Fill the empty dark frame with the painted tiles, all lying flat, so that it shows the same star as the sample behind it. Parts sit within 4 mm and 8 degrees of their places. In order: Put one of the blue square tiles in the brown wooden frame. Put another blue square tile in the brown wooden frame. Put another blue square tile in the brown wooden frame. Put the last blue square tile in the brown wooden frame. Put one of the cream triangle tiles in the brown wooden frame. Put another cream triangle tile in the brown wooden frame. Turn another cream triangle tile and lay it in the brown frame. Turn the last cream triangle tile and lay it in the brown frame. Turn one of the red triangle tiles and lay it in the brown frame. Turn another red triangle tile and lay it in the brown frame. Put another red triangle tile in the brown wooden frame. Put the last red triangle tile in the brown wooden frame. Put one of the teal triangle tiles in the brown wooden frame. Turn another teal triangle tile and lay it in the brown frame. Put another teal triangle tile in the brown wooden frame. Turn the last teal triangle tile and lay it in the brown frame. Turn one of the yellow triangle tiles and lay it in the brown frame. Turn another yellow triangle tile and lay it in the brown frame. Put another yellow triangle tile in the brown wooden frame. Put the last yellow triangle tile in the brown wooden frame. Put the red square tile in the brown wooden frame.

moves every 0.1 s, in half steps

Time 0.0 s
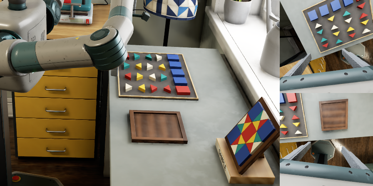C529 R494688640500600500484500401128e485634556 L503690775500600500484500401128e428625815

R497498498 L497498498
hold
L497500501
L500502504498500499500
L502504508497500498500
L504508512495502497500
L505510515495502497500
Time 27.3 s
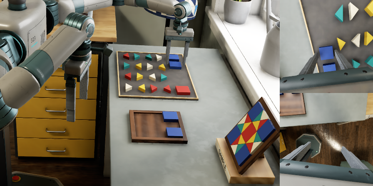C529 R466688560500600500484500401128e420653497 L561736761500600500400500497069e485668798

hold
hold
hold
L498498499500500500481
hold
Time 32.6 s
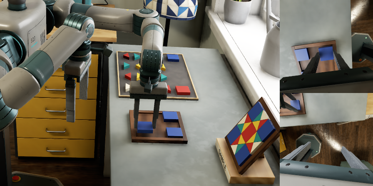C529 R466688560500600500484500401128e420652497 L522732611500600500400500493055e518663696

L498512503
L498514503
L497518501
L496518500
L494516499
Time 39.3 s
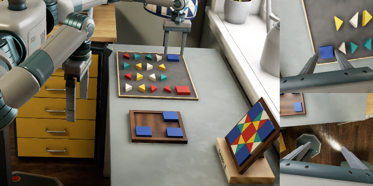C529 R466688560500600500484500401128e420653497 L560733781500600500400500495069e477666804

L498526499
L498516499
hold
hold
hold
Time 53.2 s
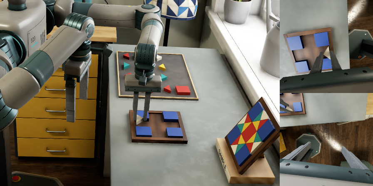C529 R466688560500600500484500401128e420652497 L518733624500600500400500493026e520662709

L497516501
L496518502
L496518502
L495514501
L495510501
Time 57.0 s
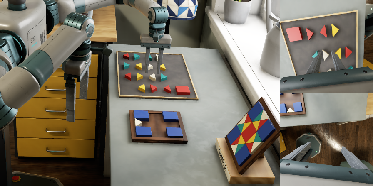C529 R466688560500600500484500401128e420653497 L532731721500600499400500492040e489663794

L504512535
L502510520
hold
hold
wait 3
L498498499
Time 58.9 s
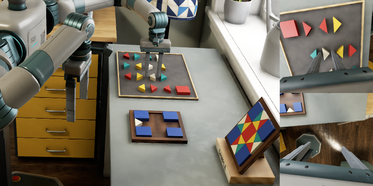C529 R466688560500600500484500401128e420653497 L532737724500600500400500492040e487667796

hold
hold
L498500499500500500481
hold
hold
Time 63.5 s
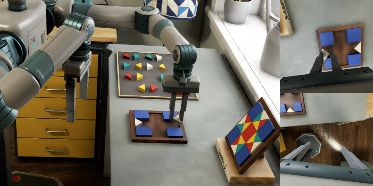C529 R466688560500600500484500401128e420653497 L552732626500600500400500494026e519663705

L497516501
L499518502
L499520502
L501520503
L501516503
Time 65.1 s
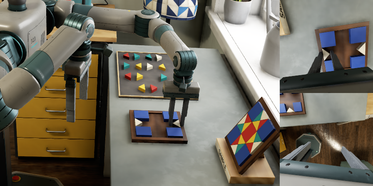C529 R466688560500600500484500401128e420653497 L553737626500600500400500494033e519666704

L497472517
L492468540
L487466572500502500500e505478573
L481470601e504480601
L476474624500502500507e500482622
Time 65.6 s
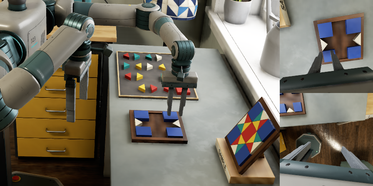C529 R466688560500600500484500401128e420652497 L551731638500600500400500494038e520663715

L473480636500502500500e494488632
L473484640499504502500
L473486643
L473488643501504503500
L472490645
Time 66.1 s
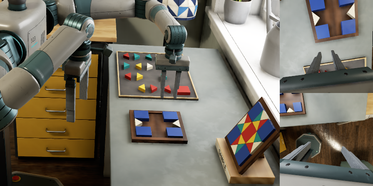C529 R466688560500600500484500401128e419653497 L546729663501600499400501496040e517661744

L472494645502504501500e459500629
L472494645e452496625
L472496645
L471498644501502503500
L472498642501504503500
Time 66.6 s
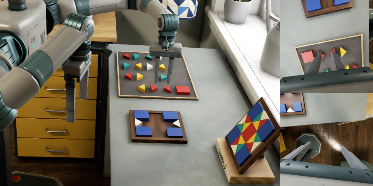C529 R466688560500600500484500401128e419653497 L541728695500600500400500499040e506661771

L473500643
L473500643e424508606
Re504502500 L473502643502502501500e417504602
L472502642500504500500e414506595
L472506642e411512588
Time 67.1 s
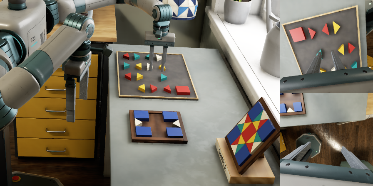C529 R466688560500600500484500401128e419653497 L536728724500600499400500501040e490663793

L475506637e412512580
L475510630502502501500e415512570
L479512611e425512557
L482512587503502499500e442508542
L489512561
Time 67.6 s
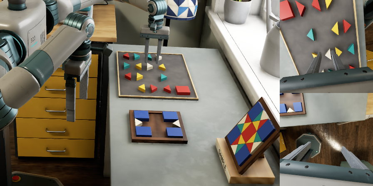C529 R466688560500600500484500401128e420653497 L531731748500600500400500503040e472665808

L493512535501502498500
L496510518500502500500
hold
hold
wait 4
L498498496
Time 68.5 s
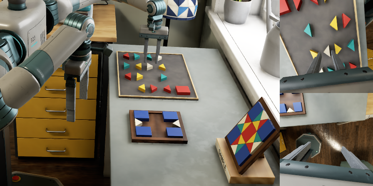C529 R466688560500600500484500401128e420653497 L531732751500600500400500503040e469666810

hold
hold
hold
hold
L498510499
L497522498
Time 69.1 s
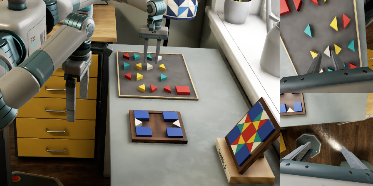C529 R466688560500600500484500401128e420653497 L531733751500600500400500504040e469666810

L497530498
L497526501
L497518501
hold
hold
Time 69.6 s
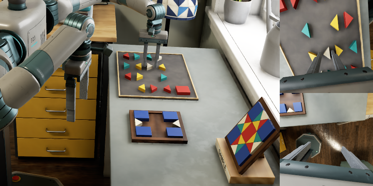C529 R466688560500600500484500401128e420653497 L531738751500600500400500504040e469667810

hold
L498500499500500500481
hold
hold
hold
L499496502
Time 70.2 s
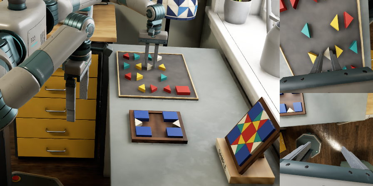C529 R466688560500600500484500401128e420653497 L531738751500600500400500504026e469667810

L499488502
L499476497500498500500
L499464478500492500500
L499458452500484500500
L502458417500476500500
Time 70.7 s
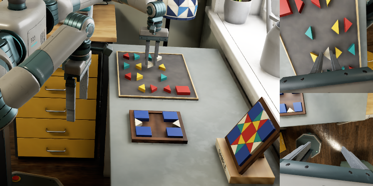C529 R466688561500600500484500401128e420653497 L531733748500600500400500500026e471666809

L502464386500468500500e578482442
L502472366502460501500e591478427
L501478356500456500500e597480414
L504482352500452500500e597482407
L502484351498452499500e592482399
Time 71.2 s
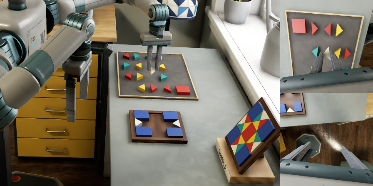C529 R466688560500600500484500401128e420653497 L532727719500600501405500469026e488662795

L502488351498450499500
L502490351498452499500
L504490352498452499500
L502492351497452501500
L502496351497450501500
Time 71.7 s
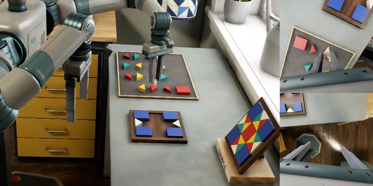C529 R466688560500600500484500401128e420653498 L533726691500600500419500442026e506659771

L502496351500450500500e562488364
L502498351500452500500e554488362
L504498352498452499500e545488361
L504500352498452499500
L504500352499452497500
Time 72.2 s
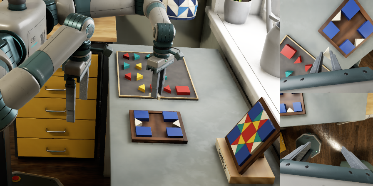C529 R466688560500600500484500401128e420653497 L534726657499600501447500415026e517657743

L504502352499452497500
L504504352499452497500
L503506354498452499500e504502355
L501508356498452499500
L502510363497452498500
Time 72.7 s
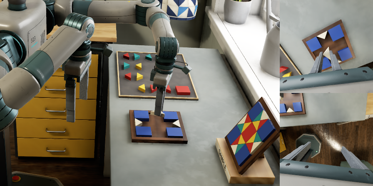C529 R466688560500600500484500401128e420653497 L535727630499600501475501403026e520657713

L503514373498454496500
L503516399498460496500
L503516427499468497500
L502514454498478499500
L501512475498484499500
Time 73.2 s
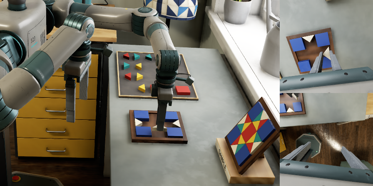C529 R466688560500600500484500401128e420653497 L536731608500600501503501400026e517660692

hold
L498504499
hold
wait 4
L498498503
L499498506
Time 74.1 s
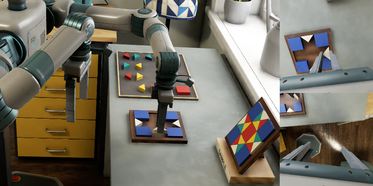C529 R466688560500600500484500401128e420653497 L536732608500600500506500400026e516661691

hold
hold
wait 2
L499502502
L499508502
L499514502
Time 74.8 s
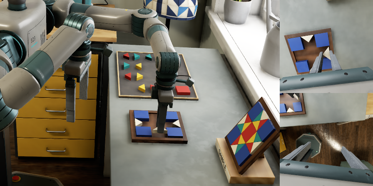C529 R466688560500600500484500401128e420653497 L536732608500600500506500400026e516661691

L499518502e499508495
L500520500
L500520500
L499514497
L498510499
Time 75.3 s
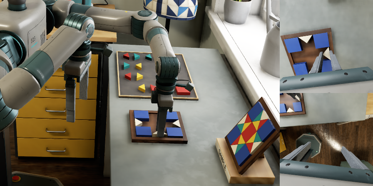C529 R466688560500600500484500401128e420653497 L536737608500600500506500400026e516663690

hold
hold
hold
L499498502500498500510
L499498502500498500508
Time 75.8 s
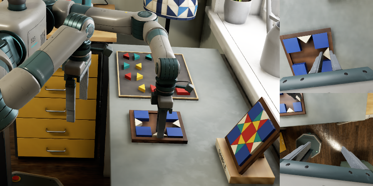C529 R466688560500600500484500401128e420653497 L536737607500600500506500400037e516664690

hold
hold
L498496503
L498488503
L498478508500502500500
L499470528500506500500
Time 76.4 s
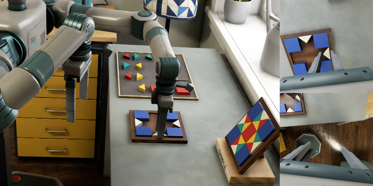C529 R466688560500600500484500401128e420653497 L536736607500600500507500400034e516663690

L500468554500512500500
L501472587500518500500
L503474614500524500506e518484609
L504478631500530500500e514484626
L504482639500534500500e509484632
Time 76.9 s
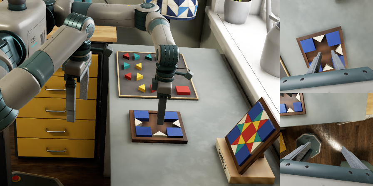C529 R466688560500600500484500401128e420653497 L537731624501600500493500400040e519659708

L502486642499536502500
L502488642501536503500
L501490644501536503500
L503492645502536501500
L503494645502534501500e476500628
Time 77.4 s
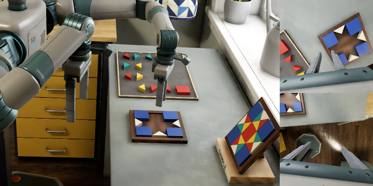C529 R466688560500600500484500401128e420653497 L538729650500600499471499404040e518659737

L504494643502534501500
L504494643502536501500
L504494643502536501500
L504494643502536501500
L504496643500534500500e446506615
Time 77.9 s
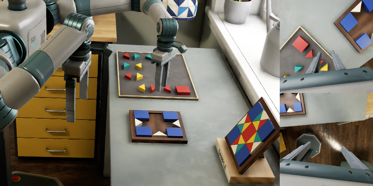C529 R466688560500600500484500401128e420653497 L539728682500600500445500416040e510659763

L503496645500534500500e440502609
L504498643500536500500
L502498642502536501500
L502498642502536501500
L502498642502536501500
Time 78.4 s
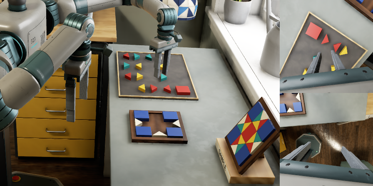C529 R466688560500600500484500401128e420653497 L540727708500600499428499431040e497661785

L502500642501536498500e429510581
L504502643501534498500e429506574
L504502643501534498500e427506570
L502504642502534501500e429506562
L503502640502536501500
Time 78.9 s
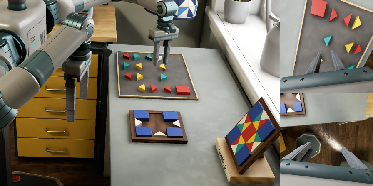C529 R466688560500600500484500401128e420653497 L541728740500600499412500453040e481663801

L503504640502536501500
L503506640501536498500
L503508633501536498500
L502510623501534498500
L501510599501528498500
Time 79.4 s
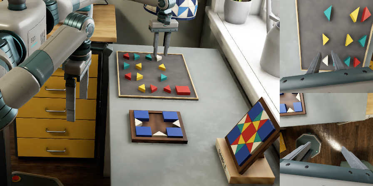C529 R466688561500600500484500401128e420653497 L542730768500600499403500477040e468665811

L502510574501522498500
L500510547503516499500
L499508528503512499500
hold
L499502506500504500500
